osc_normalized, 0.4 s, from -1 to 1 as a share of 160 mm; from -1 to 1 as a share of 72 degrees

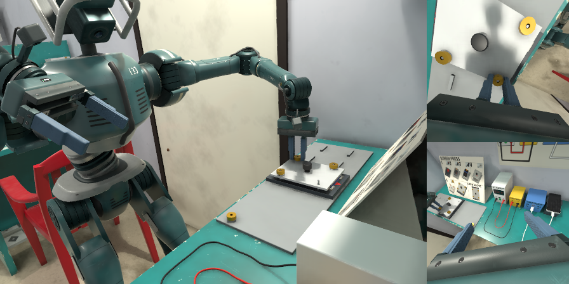R 395 -195 1112, 70 40 -59, 52 -85 4, 110. L 437 379 853, 0 0 -100, -98 -20 0, 21. Base. Camera 810 -392 1234, -64 68 -35, 75 65 -10

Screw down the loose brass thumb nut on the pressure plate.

[0.000, 0.000, 0.000, 0.000, 0.000, 0.000, -1.00, 0.000, 0.000, 0.000, 0.000, 0.000, -0.674, 0.75, 0.000, 0.000, 0.000]
